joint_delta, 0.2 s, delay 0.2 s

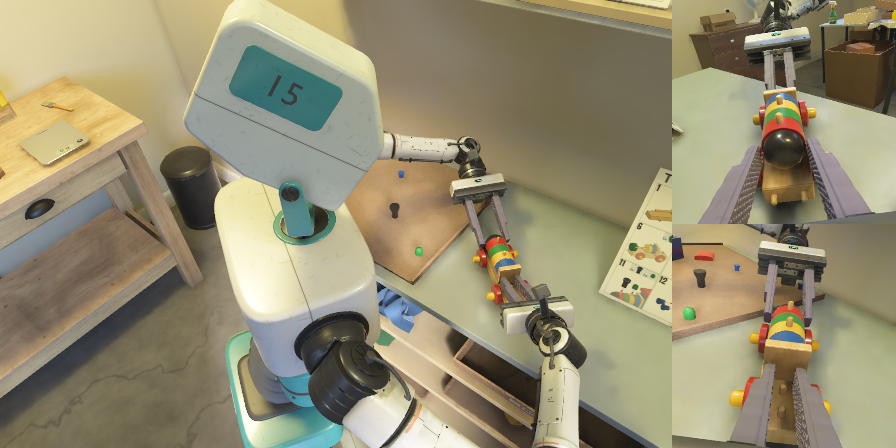R joints 51 47 -70 101 -70 31 -54, 492 -11 55, 23 88 -42, 97 -26 0, 20. L joints 64 35 -76 49 -34 84 -103, 523 118 58, -20 -92 -34, -98 21 0, 50. Torso joints 314. Base. Camera -5 -581 987, 15 69 -70, 94 -32 -12

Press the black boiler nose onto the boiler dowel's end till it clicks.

R520517495518491510530540 L503503502489500514497526 B500500500
